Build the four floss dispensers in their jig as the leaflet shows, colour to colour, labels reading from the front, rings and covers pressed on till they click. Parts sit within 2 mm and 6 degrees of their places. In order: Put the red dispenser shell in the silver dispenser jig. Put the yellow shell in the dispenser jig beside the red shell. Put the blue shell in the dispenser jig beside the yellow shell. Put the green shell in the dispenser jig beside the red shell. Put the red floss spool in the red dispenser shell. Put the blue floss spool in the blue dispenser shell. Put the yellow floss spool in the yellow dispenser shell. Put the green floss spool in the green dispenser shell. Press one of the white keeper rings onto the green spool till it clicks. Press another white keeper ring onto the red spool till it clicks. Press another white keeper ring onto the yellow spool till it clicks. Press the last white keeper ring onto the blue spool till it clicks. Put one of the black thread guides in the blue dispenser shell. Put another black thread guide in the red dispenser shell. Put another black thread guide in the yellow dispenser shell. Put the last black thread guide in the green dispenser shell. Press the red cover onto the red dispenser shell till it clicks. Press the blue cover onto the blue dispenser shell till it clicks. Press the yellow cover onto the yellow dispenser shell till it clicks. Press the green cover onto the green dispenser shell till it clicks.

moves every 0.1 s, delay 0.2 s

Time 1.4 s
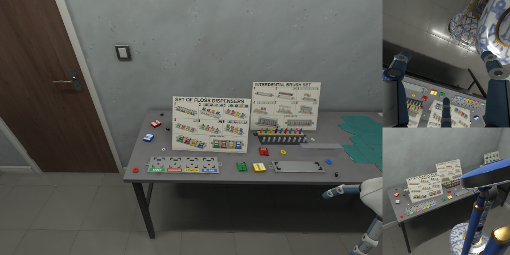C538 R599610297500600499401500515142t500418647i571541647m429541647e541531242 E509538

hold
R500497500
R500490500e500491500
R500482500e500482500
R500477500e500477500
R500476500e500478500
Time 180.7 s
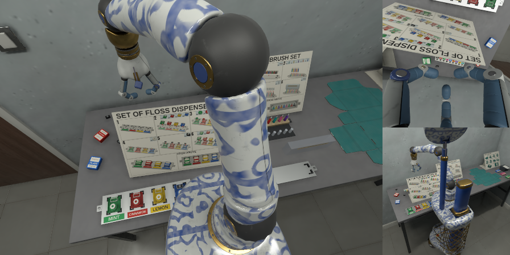C556 R460611358500600500401500517033t500475633i521512633m479512632e512532298 E490557

hold
hold
hold
hold
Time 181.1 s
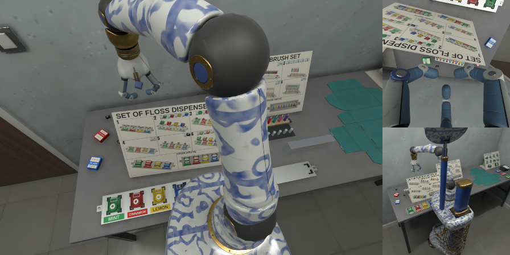C556 R460611358500600500401500517033t500475633i521512633m479512632e512532298 E490557

R500505504
R500511510
R500520518
R501528524500499500500
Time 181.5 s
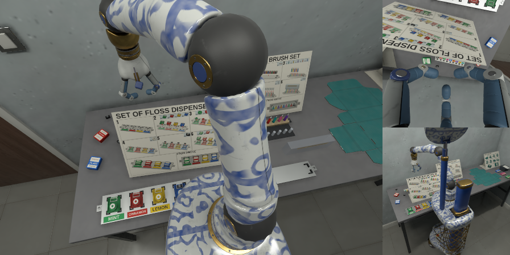C556 R460613359500600500401500517033t500475633i521512633m479512632e512533298 E490557

R501536530
R501543535500499500500
R501548536
R501550534501499500500
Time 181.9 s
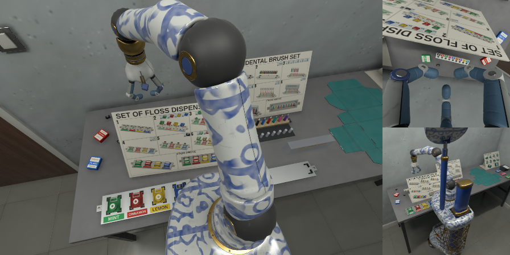C556 R460626370500600500401500516033t500475633i521512633m479512632e508538307 E490557

R502551532501498500500
R502551530501498501500
R503553529501498501500
R503553527
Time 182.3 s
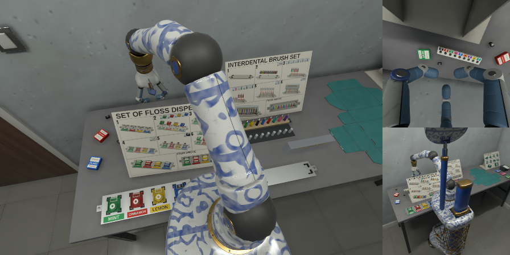C556 R460648385501600499401501514033t500475633i521512633m479512632e503551322 E490557

R502554525502498500500
R502552524
R503546520501499501500
R502536516501499501500
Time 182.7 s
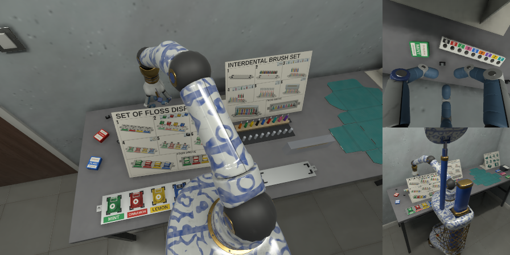C556 R461671396501600499401501511033t500475633i521512633m479512632e500569333 E490557

R501524510
R500514506501499500500
R500505503
hold
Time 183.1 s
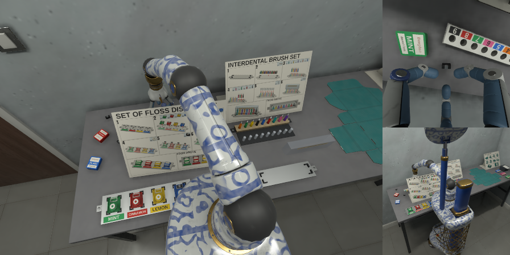C556 R462685401500600499401500510033t500475633i521512633m479512632e499583340 E490557

R500500500
hold
hold
R499504501500501500500
R498508501500502500500
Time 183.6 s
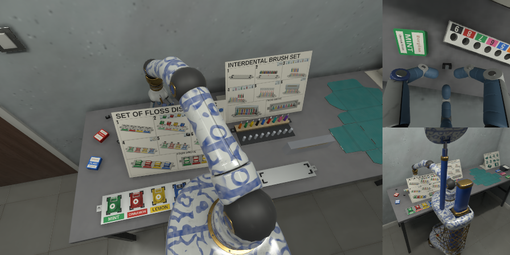C556 R462686402500600500400500510033t500475633i521512633m479512632e499585340 E490557

R498508501
R500506500
R501508500
R500511500
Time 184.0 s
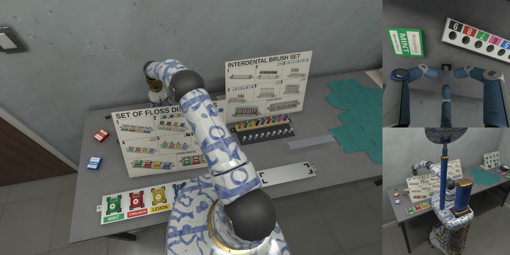C556 R462688402500600500401500512033t500475633i521512633m479512632e498587340 E490557

R500510500
R500507500
hold
hold
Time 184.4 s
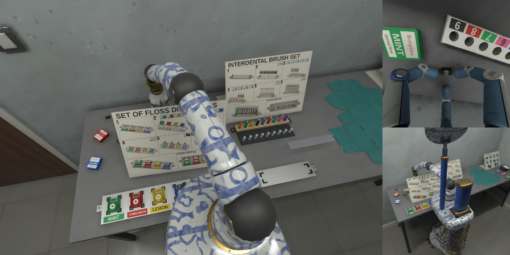C556 R462692402500600500401500512033t500475633i521512633m479512632e498590341 E490557

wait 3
R500500500t500505500i496498500m504498500
hold
Ri496498500m504498500
Rt500503500i496497500m504497500
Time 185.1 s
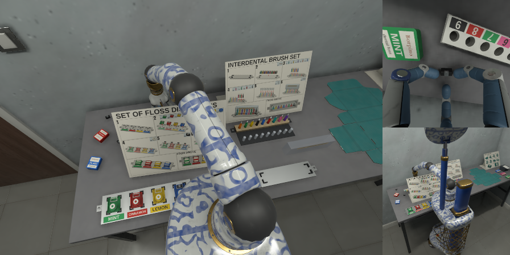C556 R462693403500600500401500512029t500478633i520511633m480511633e498591341 E490557

Rt500498500i500499500m504497500
Rm504497500
Ri500500499m504498500
Rm504498500
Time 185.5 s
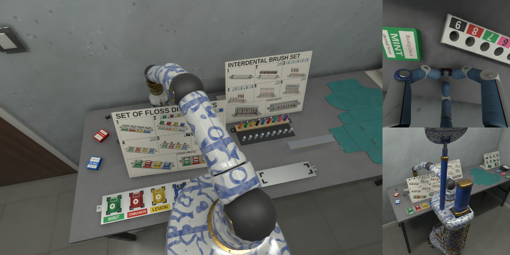C556 R462693403500600500401500512023t500479633i517510633m485508633e498591341 E490557

Rm504498500
Rm504498500
Rm504498500
Rm505498500
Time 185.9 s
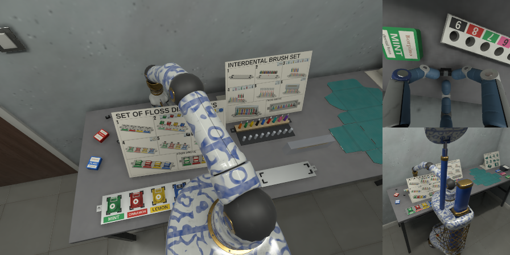C556 R462693403500600500401500512020t500478633i517510632m489506633e498591341 E490557

Rm505497500
Rt500502500m501500500
Rt500504498i496498498m502498497
Rt500503500i498499500m502499500
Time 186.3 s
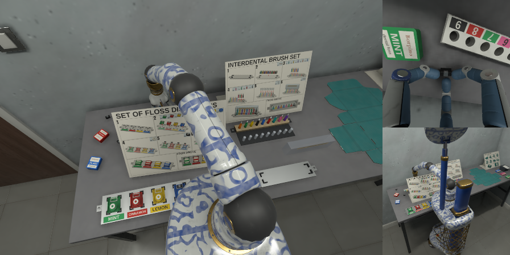C556 R462693403500600500401500512016t500478633i517510632m495503633e498591341 E490557

Rt500501500i500499500m500499500
Rt500503499i498497498m502499499
R500496500
R500489500t500504499i496496498m503498498
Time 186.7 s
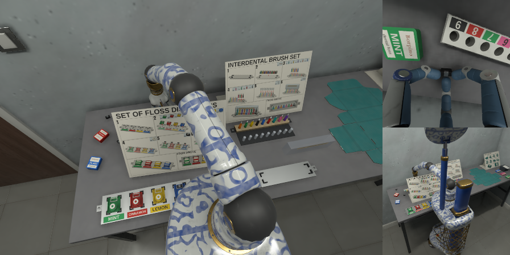C556 R462693403500600500401500512014t500480633i517511633m496502632e498591341 E490557

R497480498t500504498
R492471495
R479471487500501500500
R461480477500503500500
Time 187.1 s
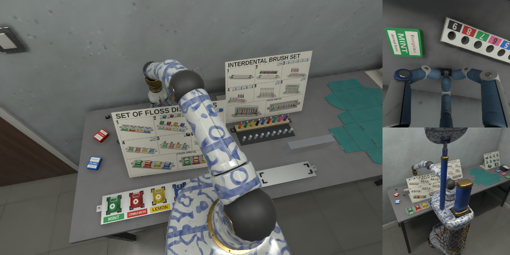C556 R461687402500600500401500512012t500480633i516511633m498501630e498587340 E490557

R449490469500503500500
R446495466500503500500
R446496465500504500500
R446498465500504500500
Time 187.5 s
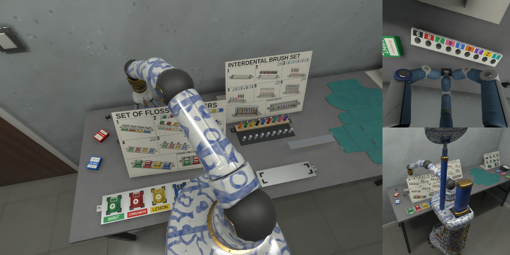C556 R444679392500600500401500515012t500480633i516511633m498501631e491582335 E490557

R448501463500503500500
R451501459500504501500
R457500453500504501500i497495497m501501500
R465499447500503501500
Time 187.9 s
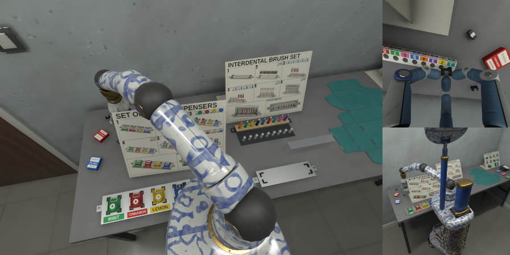C556 R421679376501600500402500521012t500480633i516511633m498501631e478585326 E490557

R475498442499503500500
R485497440m501499499
R495496438500502500500
R504497437
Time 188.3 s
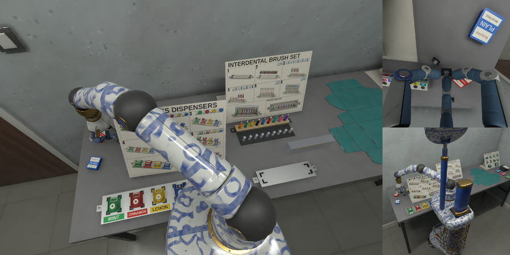C556 R408679353500600500403500526012t500480633i517511633m498502631e470581315 E490557

R514497439
R524498442499500500500
R534500447499499500500
R541502452m500501500
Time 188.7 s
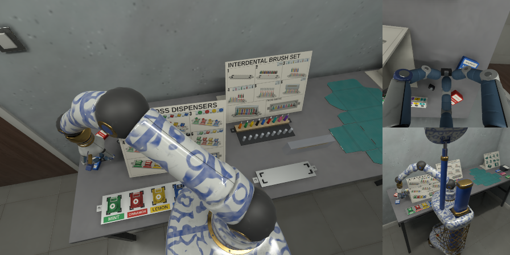C556 R411677326500600501404499527012t500480633i517511633m498501630e469566302 E490557

R546504458499499499500
R552507465
R550510475m500499499
R542513484499501499500
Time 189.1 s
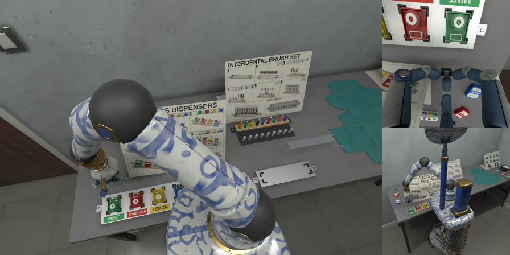C556 R429679306499600501403499526012t500480633i517511633m499502630e475552293 E490557

R528514492
R514513497
R504510499i496494496m500500501
hold
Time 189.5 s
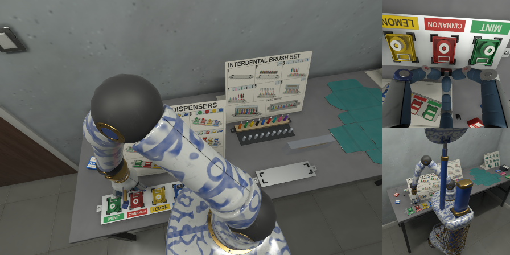C556 R445684300499600500404499527012t500480633i517511633m498501630e479547290 E490557

hold
hold
hold
hold
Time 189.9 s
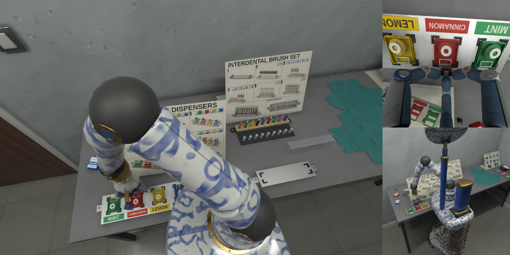C556 R445686300500600500404500527012t500480633i516511633m498501631e477549290 E490557

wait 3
R501500497
R502501494
R503502492500499500500
R503502492
R502503495
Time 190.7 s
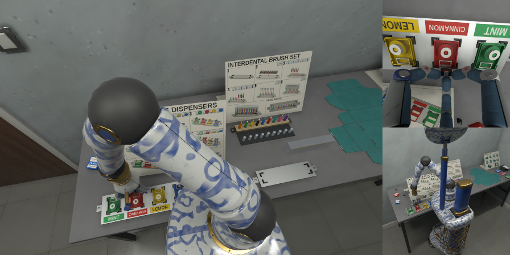C556 R445686299500600500404500527012t500480633i516511633m498501631e477549290 E490557

R500504498
R500505500
R500505500
Ri497495497m501499499
